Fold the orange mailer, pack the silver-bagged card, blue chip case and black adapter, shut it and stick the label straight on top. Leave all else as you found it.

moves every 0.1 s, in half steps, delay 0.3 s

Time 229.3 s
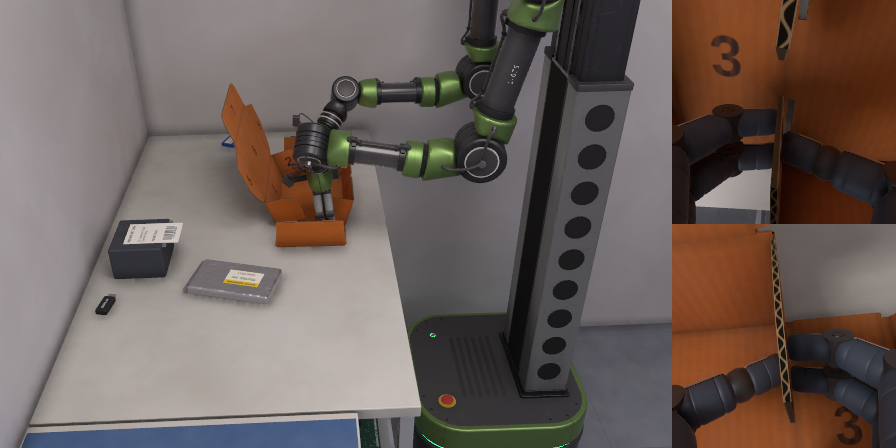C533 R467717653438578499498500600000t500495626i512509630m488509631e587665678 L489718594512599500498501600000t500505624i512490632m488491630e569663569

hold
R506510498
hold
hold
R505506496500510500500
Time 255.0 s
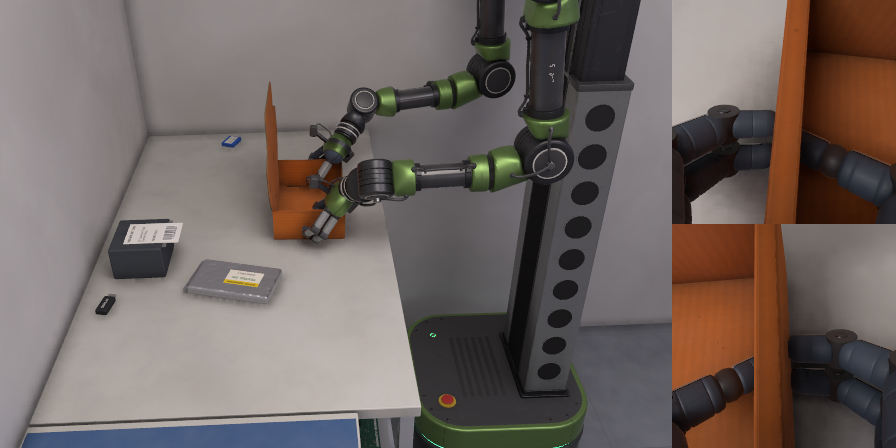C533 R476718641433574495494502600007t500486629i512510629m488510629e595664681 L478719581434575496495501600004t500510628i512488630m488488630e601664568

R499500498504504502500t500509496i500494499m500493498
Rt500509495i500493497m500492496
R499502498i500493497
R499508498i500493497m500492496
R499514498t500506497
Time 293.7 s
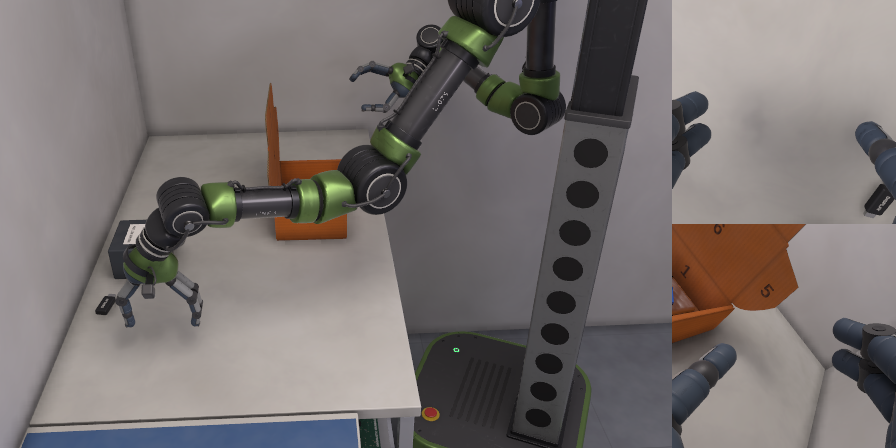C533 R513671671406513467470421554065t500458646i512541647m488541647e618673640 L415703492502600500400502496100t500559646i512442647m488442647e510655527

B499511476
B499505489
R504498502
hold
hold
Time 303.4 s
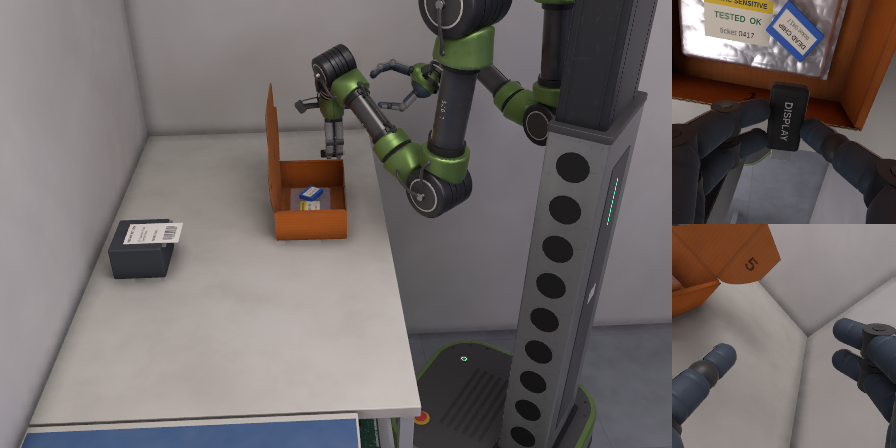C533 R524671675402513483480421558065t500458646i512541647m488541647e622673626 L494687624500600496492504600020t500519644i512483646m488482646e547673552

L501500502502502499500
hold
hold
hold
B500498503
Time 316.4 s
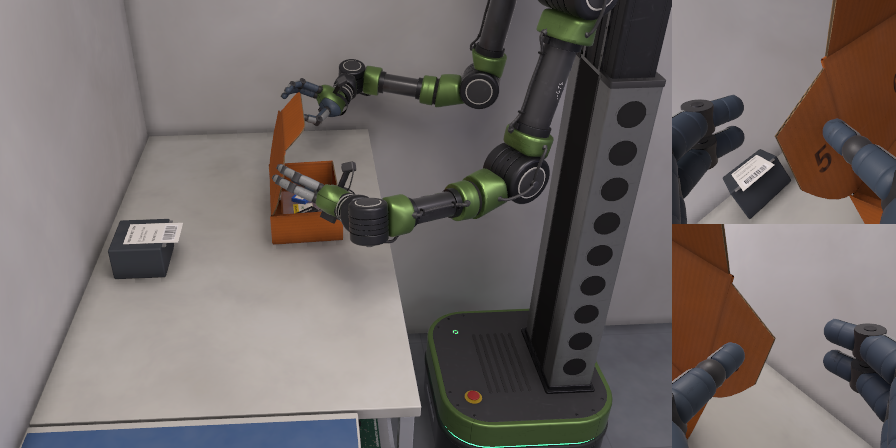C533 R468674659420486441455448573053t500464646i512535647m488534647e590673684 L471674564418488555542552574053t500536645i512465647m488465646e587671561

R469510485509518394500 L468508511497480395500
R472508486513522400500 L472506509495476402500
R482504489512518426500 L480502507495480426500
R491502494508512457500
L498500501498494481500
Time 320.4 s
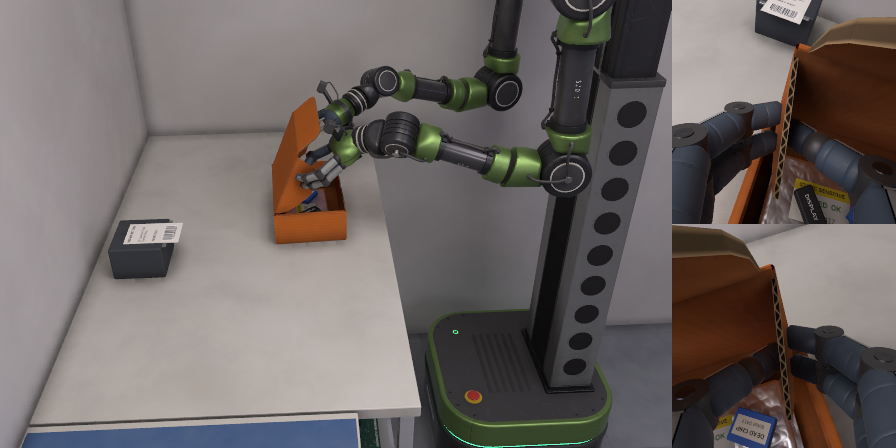C533 R473685634413550502509511599000t500494641i512508643m488509645e600674681 L478684582415550482474490596000t500506642i512492643m488490645e613673571

R517538510501468532500 L520540493494530532500t500487493i500517492m500512495
R511520504500482520500 L510522497497518520500
L504510499
hold
hold
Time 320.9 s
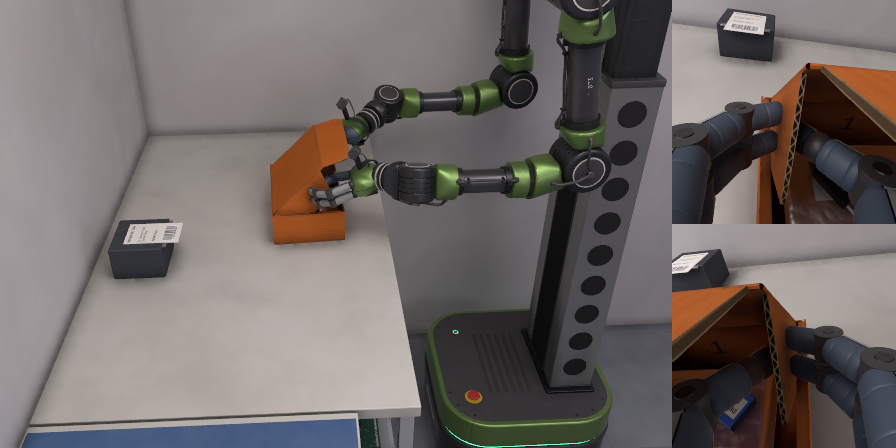C533 R479693637406528479480505598000t500494642i512507642m488509645e611673684 L484693581404528503502495600000t500506642i512493643m488491645e622672574

R502502499
Rt500511494i500486493m500493497 Li500517491m500510495
Rt500504498i500494498m500497499
Rt500499500i500501500m500501500
Rt500498500i500502500m500502500
Rt500497500i500503500m500503500
Rt500497500i500503500m500504500
Rt500497500
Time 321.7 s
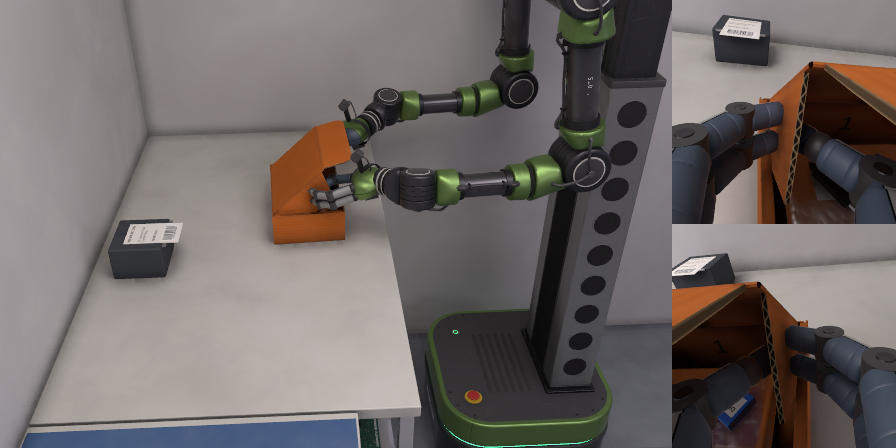C533 R479693637406525477478505597001t500492642i512509643m488511645e612673684 L484693581403526505504496600000t500507642i512493642m488491645e622672574

Rm500502500
R503498500t500496501i500502501m500503500
R522492503t500494503i500504503m500503501
R546484505t500494503i500505503m500503501
R566478506t500495502i500505502m500503501 Li500518491m500509496
R573476511
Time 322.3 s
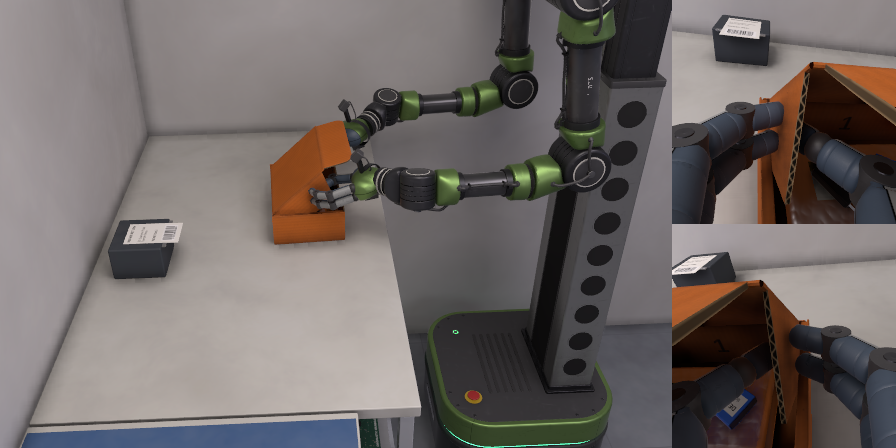C533 R479694637406526477478504597009t500488642i512512643m488515645e612673684 L484693581403526505504495600000t500507642i512493642m488491645e622672574

R559478546i500502501
R539480583499502498500t500496500i500504501m500504500
R521458592492508483500t500488500i500512501m500512500
R510428574485516464500t500480500i500520500m500520500
R507402540481522447500t500481500i500519500m500519500
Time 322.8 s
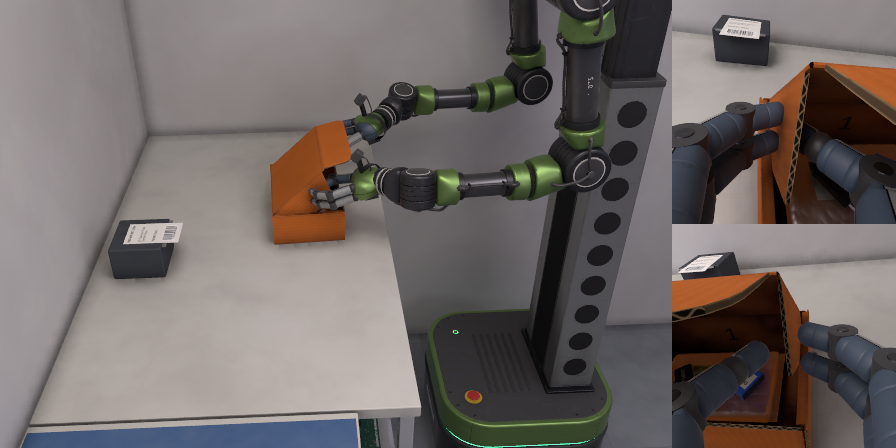C533 R490690639406526477477504597020t500481645i512518646m488518646e622671686 L484693581403526505504495600000t500507642i512493642m488491645e622672574

R506394511479526438500
R506406471480530435500
R505428436477532435500
R504450408476532433500
R502466392474532435500i500501500
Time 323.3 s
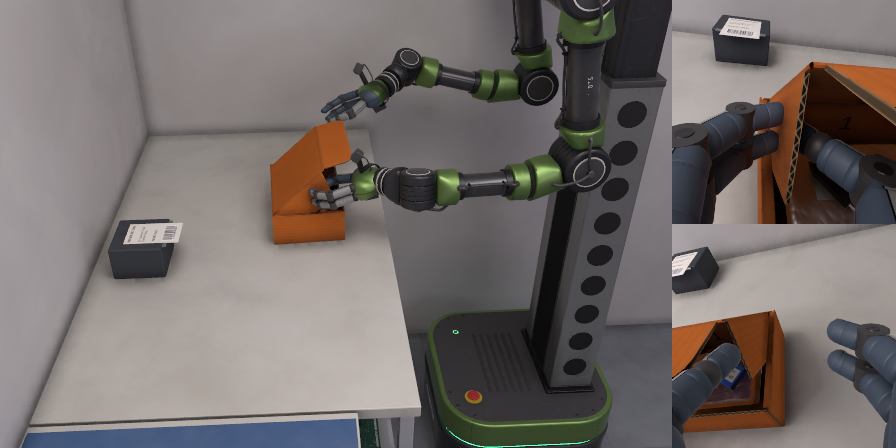C533 R492677651413545482489517598061t500460645i512538647m488539647e624671683 L484693581403526505504495600000t500507642i512493642m488491645e622672574

R501476384474530435500
R502482382476530433500 Li500519490m500508497
R502486382476530433500
R500488383476530433500
R501490380474528435500m500491500
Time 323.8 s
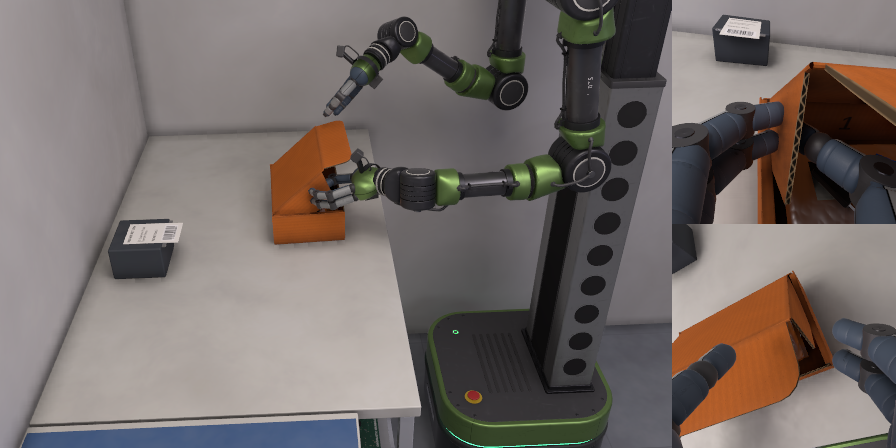C533 R493668635437577488519530593065t500458645i512541647m488541646e602674682 L484693581403526505504495600000t500507642i512493642m488491645e622672574

R499494381474528437500m500478501 Lt500487493i500521488
R501514407478520454500m500465502 Lt500488494i500525486m500507497
R501538442m500453503 Lt500487492i500519493m500513493
R502542469490506490500m500444503
Rm500482500 Lt500486492i500513496m500517492
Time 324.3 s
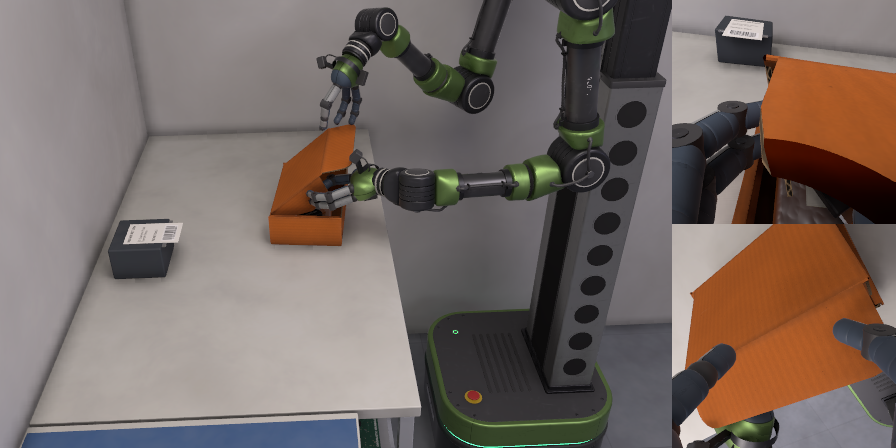C533 R494666613475595484550527582082t500458645i512541647m488574642e578670669 L483693580403525504503495600000t500505641i512486645m488492645e622672574

R504512502m500505501
Rm500512502
Rm500509501
Rm500508501 Lt500490495i500509497m500513494
Rm500508501 Lt500492497i500506498m500511495
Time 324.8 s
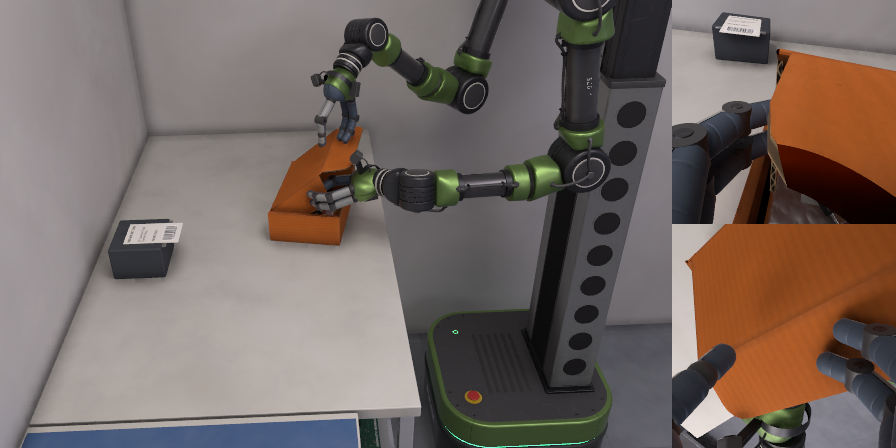C533 R494671605485597480558525578061t500458645i512541646m488531646e576669667 L484694581404526505504496600000t500504641i512490645m488490645e622672574

Rm500508501 Lt500491495i500507497m500513494
Rm500508500 Lt500489495i500508497
Lt500487493i500510496m500515493
Rm500507500 Lt500485491i500512495m500517491
hold
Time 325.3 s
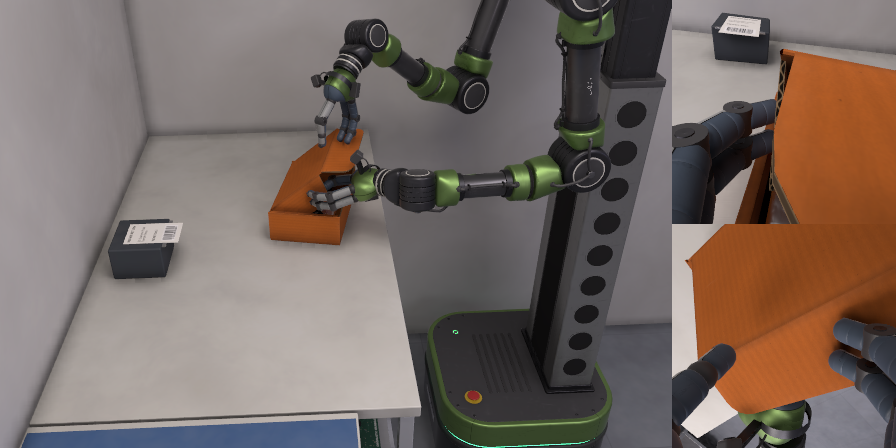C533 R494672605485597480558525577064t500458645i512541647m488539647e576669667 L484694581404526505504496600000t500505641i512490645m488490645e622672574

R504496502t500493500i500507500m500512500 Lt500484491i500513495m500518491
R504484502t500490500i500510500m500517499
R505472494500502500500m500517499
R513468470505510496500m500513499
R518476457508514494500
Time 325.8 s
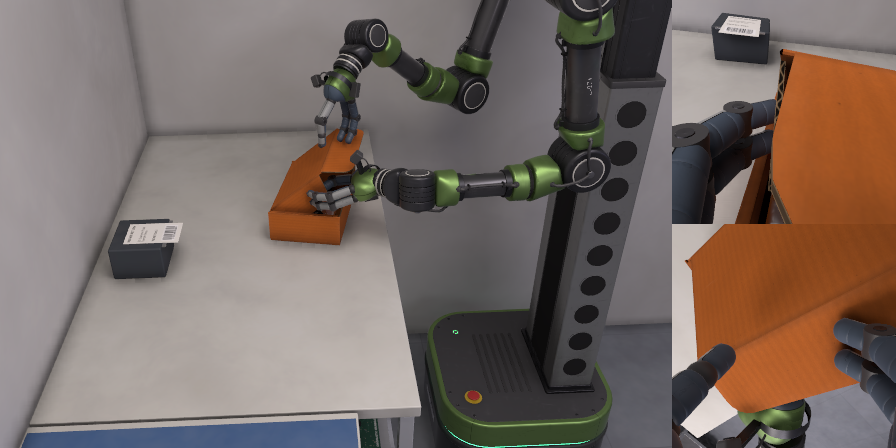C533 R494672605485597480558525577069t500457645i512542647m488543646e576669667 L484694581404526505504496600000t500504641i512490645m488490645e622672574

R517496460506512495500m500502500 L503500500
R515518476m500493501
R513532490502504499500m500491501
R512534499m500490501 L503500500500502500500t500490495i500507497m500511495
R508524501m500492500 L502498499500506500500t500498499i500501499m500502499
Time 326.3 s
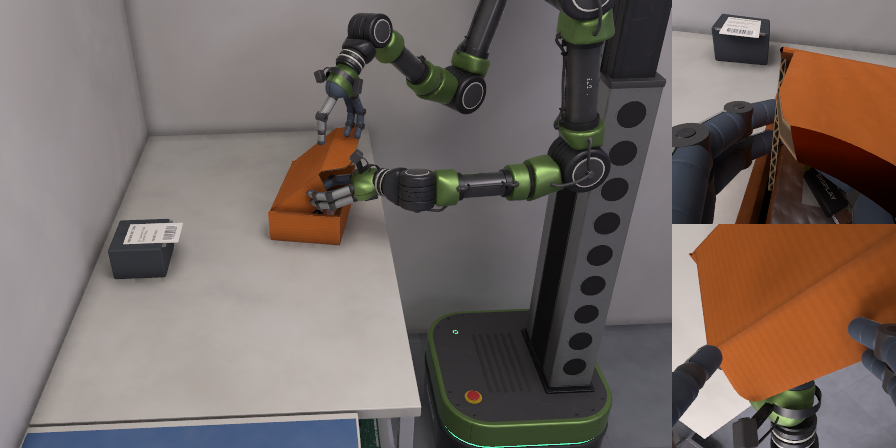C533 R496668600486598483563521575090t500448645i512550647m488561646e573667662 L484694581404526505504496600000t500504641i512490646m488490645e622672574

Rm500493500 L500498497500512500500t500501500i500499500m500499500
L500498493500514500500t500503500i500498500m500498500
Rm500500501 L500498493501514502500t500504500i500497500m500498500
Rm500502500 L499498496t500508501i500493500m500495500
Rm500503500 L510496497500508500500t500510502m500494500
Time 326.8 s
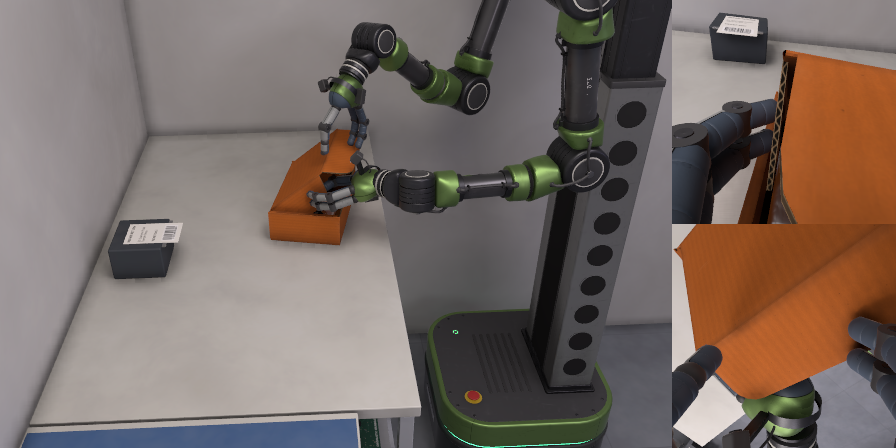C533 R498673599487598485564520574084t500448645i512550646m488550646e576668663 L484694580404526507507496600000t500505641i512489646m488488646e621672574

L532488493500508500500t500509503i500494501
L556482491500512500500t500507503m500496501
L570478488500514500500
L566478471500514500500t500503501
L540484430
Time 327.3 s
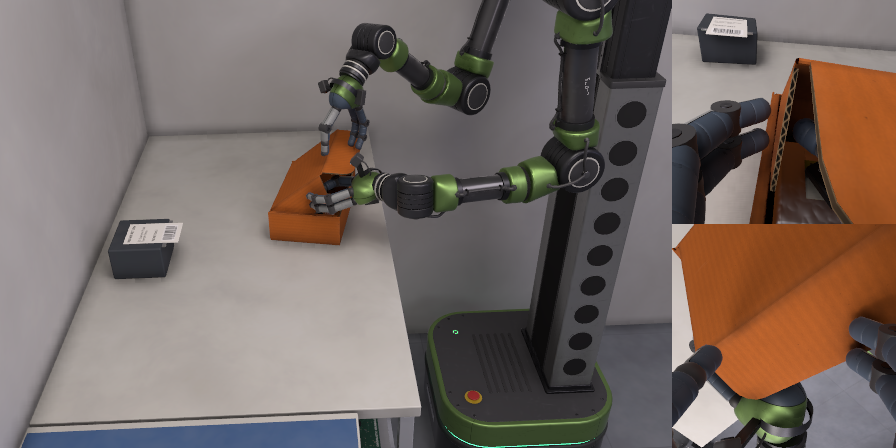C533 R498673599487598485564520574085t500448645i512551646m488550646e576668663 L485693579404525515514496599017t500516643i512482646m488482646e619673575

L497490395501506492500t500504500i500497500m500497500
L436494380503504473500
Ri500501500 L385498396504504452500i500497500
L348504439505504436500
L331512491506502431500
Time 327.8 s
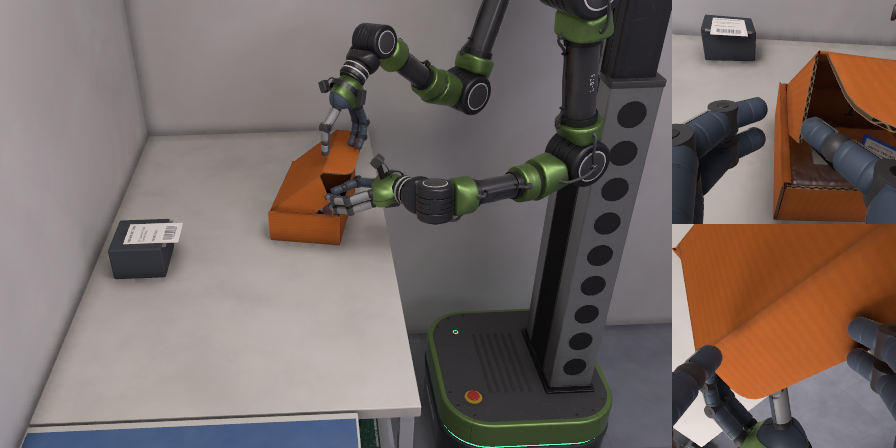C533 R498673599487598485564520574085t500448645i512550646m488551646e576668663 L495690570406526522522495598024t500521645i512480647m488480647e621672579

Ri500501501 L332518542505502429500
Ri500500501 L343522584505504429500
L362524620505504429500
L392524647506504428500
L431522668506504428500
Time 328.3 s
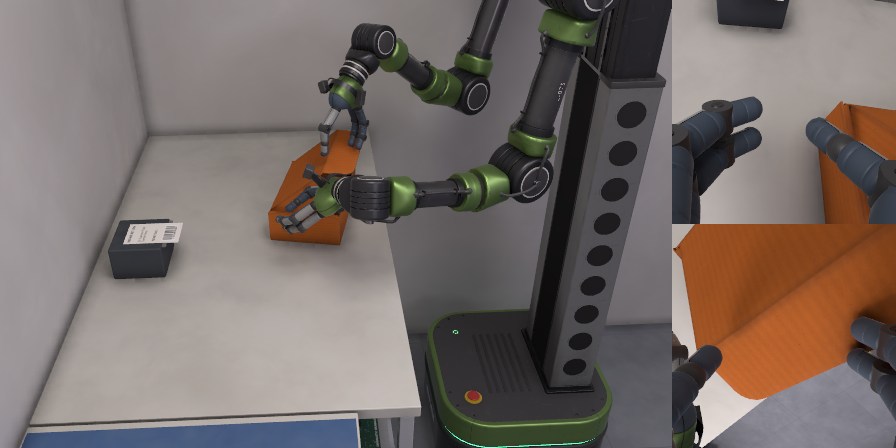C533 R498673598487598485564520574086t500448645i512552646m488551646e576668663 L467693560423559527520483596029t500524645i512477647m488478647e586671563

L467518684506504428500
Ri500499500 L496514690505504429500
L512508670506504438500
L516504615503502458500
L512500560
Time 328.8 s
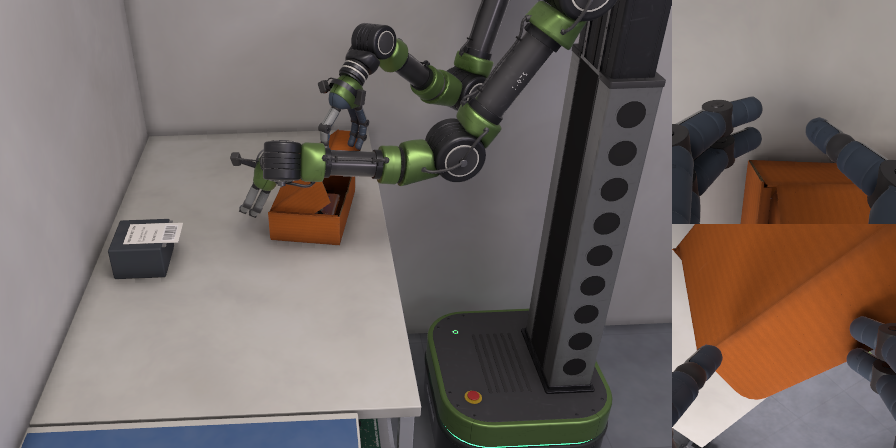C533 R498673599487598485564520574086t500448645i512552647m488551646e576668663 L448699587461586532512471595029t500524645i512477647m488478647e553657564

hold
hold
hold
hold
L516504518507502500500
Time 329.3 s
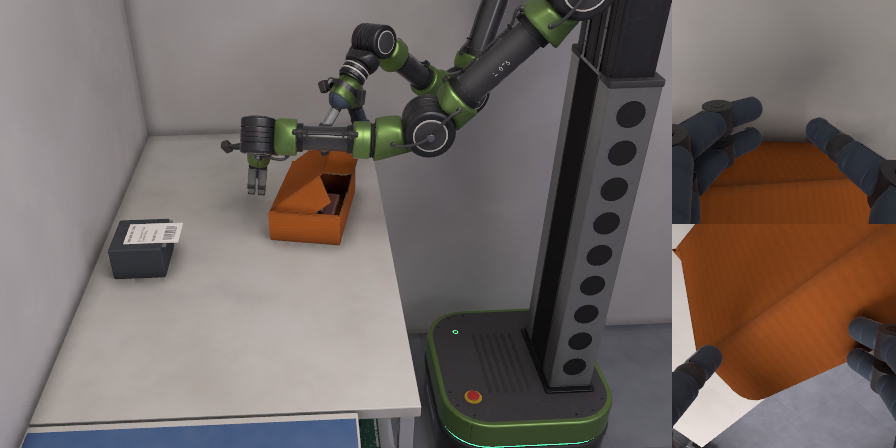C533 R498673599487598485564520574085t500448645i512551647m488551646e576668663 L450701609487593534504466594029t500524645i512477647m488478647e543649572

R503502500 L531508532513502500500
R504518502497498502500 L543512545518502501500
R504534505495498504500 L545510547521500502500
R498544507492498506500 L535508537516500501500
R492544509488498511500
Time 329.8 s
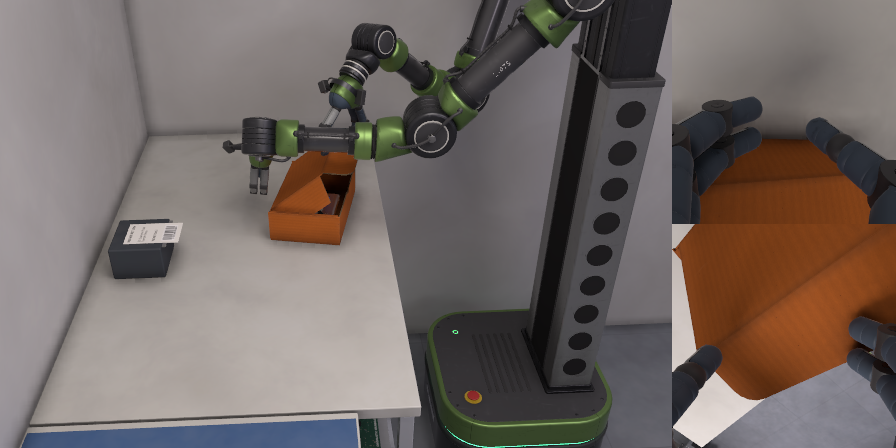C533 R498673599487598485564520574085t500448645i512551647m488551646e576668663 L451701611488592537504464593029t500524645i512477647m488478647e544651573

R486540511484500515500
R481536512480500517500
R482538509
R482544506492500506500i500499499 Lm500499500
R490552503498500501500
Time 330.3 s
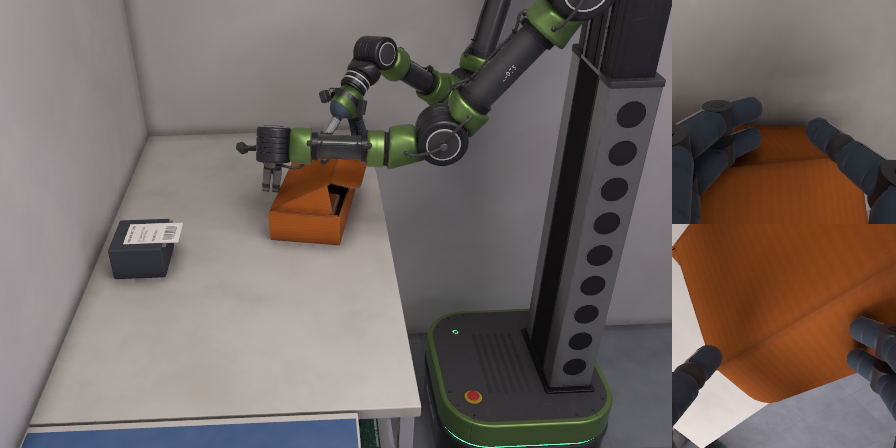C533 R497680600483596480562527573086t500448645i512551647m488551646e581670668 L457703617487588545505455589030t500524645i512477647m488477647e550655573

R494554502
R503554500503498500500i500495501
R510548500503498500500i500492502 Lm500500499
R510534500i500490502 L507500500
R507520500i500489502
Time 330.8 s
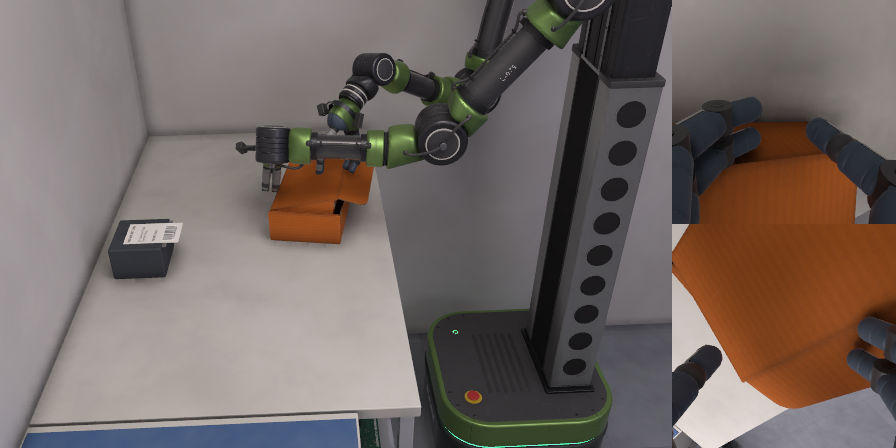C533 R495688600479594474562533571088t500448645i512557645m488551646e585672671 L457703617487588545506455589030t500524645i512477647m488477647e549655573

Ri500490501
Ri500490501
Ri500490501
Ri500489501
Lm500500501
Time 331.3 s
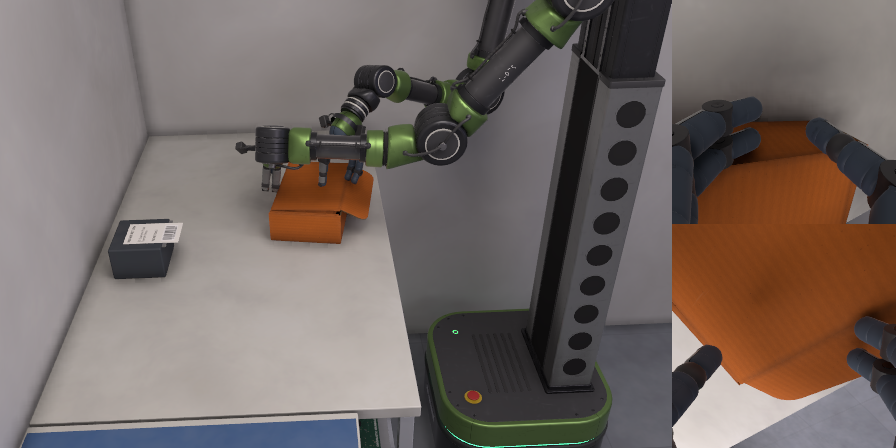C533 R496695600480595476562531572087t500448645i512554646m488551646e587672672 L457703618487588545506455589030t500524645i512477647m488477646e550655573

R500496500i500488501
R504480502500494500500
R510460503502490499500i500487501 Lm500501500
R505442504505490496500
R500434500509494496500
R494432499512496493500i500494500
R493430498514498489500i500497500
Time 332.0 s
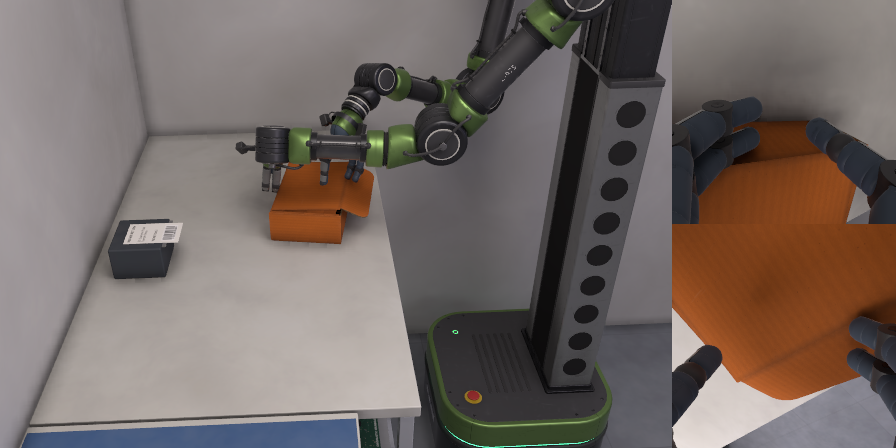C533 R497693601481595476561530573085t500448645i512550647m488551646e587672672 L457703617487588545506455589030t500524645i512477647m488476647e550655573

R496434498514500489500i500502500
R499436498513500490500i500507499
R502444499510500493500i500508499
R502452499506500495500i500507499
R503468500i500504500
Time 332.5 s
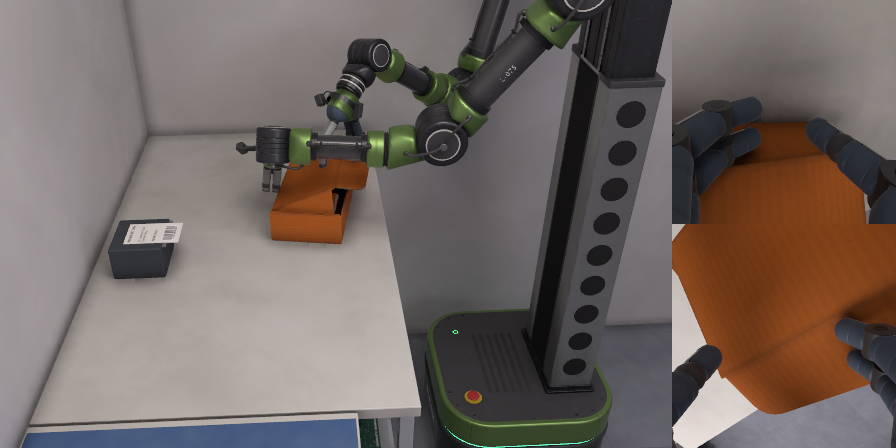C533 R496680600487598483560522577081t500448645i512542647m488551646e578669666 L457703617487588545505455589030t500524645i512477647m488477647e550655573

hold
hold
hold
hold
R530516503502500499500
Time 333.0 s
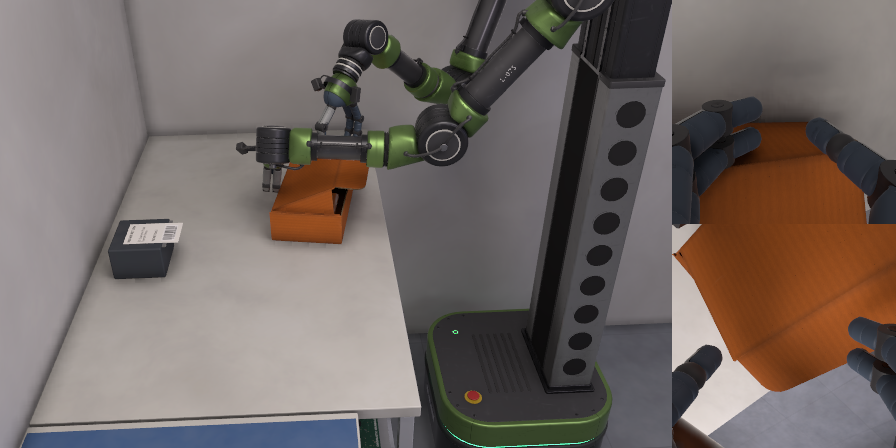C533 R496672600490599488561516578085t500448645i512551647m488551646e572667662 L457703617487588545505455589030t500524645i512477647m488477647e550655573

R558536504
R581546502500500500500
R587544500495500504500
R576540498490500507500 Lm500500499
R562538499489500508500
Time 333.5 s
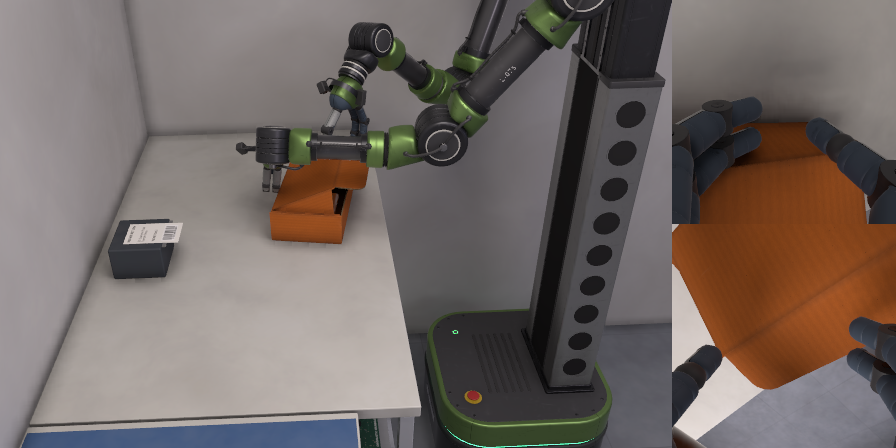C533 R501675600491599488561515578085t500448645i512551647m488551646e575668663 L457703617487588545505455589030t500524645i512477647m488477647e550655573

R537528500
R520516500495500504500 Lm500499500
hold
Lm500499501
hold
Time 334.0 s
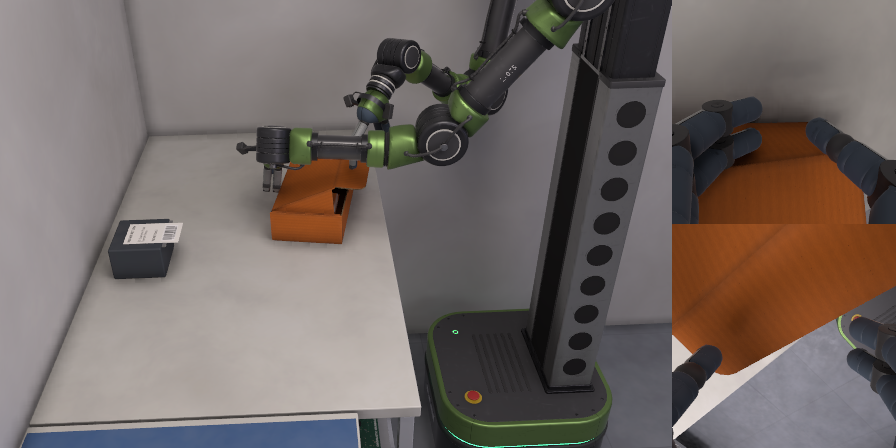C533 R513682600487598483560521577085t500448645i512551647m488551646e589672672 L457703617487588545505455589029t500524645i512477647m488478646e550655573

Lm500499501
hold
R496498501498500501500
R488498501495500504500
R488502501494500505500
R490506503492500506500
R494510505489500508500
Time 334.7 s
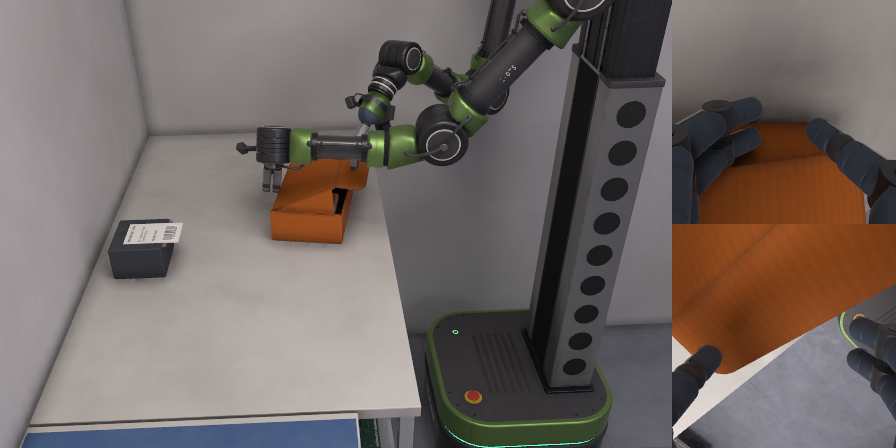C533 R513683600486597482560522577085t500448645i512551647m488551646e590673672 L457703617487588545505455589030t500524645i512477647m488477647e550655573

R492512506486500511500
R489516508484502515500
R484518509479500518500
R478520511477500519500
R475518513477500519500i500496500
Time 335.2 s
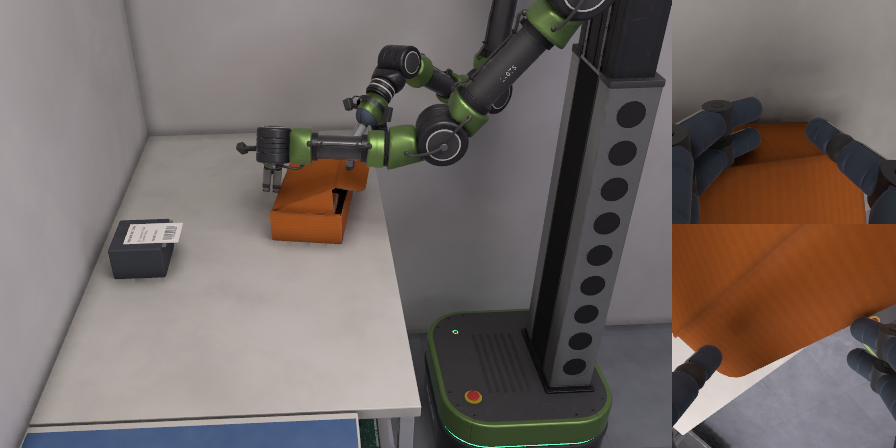C533 R511684600481595476559531575086t500448645i512552646m488551646e593673675 L457703617487588545505455589030t500524645i512477647m488477647e550655573

R480512510482500516500
R488508507i500493501 Lm500500499
Ri500491501
Ri500490501
Ri500490501
